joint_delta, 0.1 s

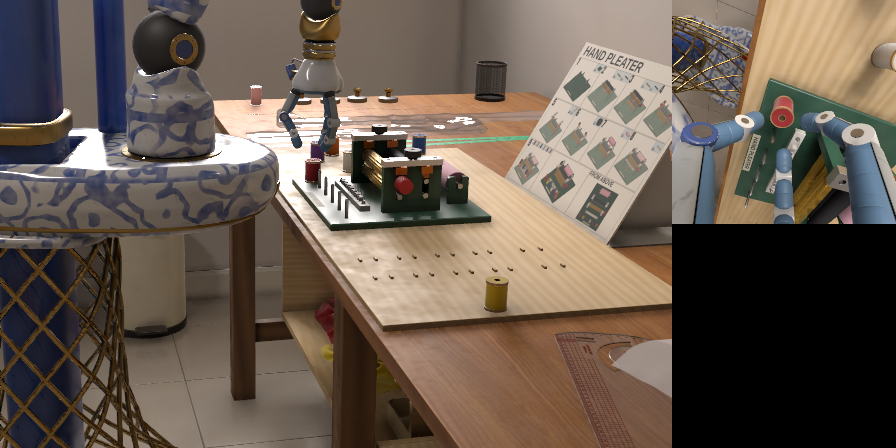R joints -33 18 14 131 -9 34 50, 290 228 896, -2 -5 -100, 100 6 -3, 43, tips 0 -32 147, 24 14 147, -25 15 146. Torso joints 536. Base. Camera 296 -1752 1338, 2 96 -29, 100 -1 2

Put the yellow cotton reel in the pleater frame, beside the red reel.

R541420510490538587436508t500497500i505503500m496502500 B500500500
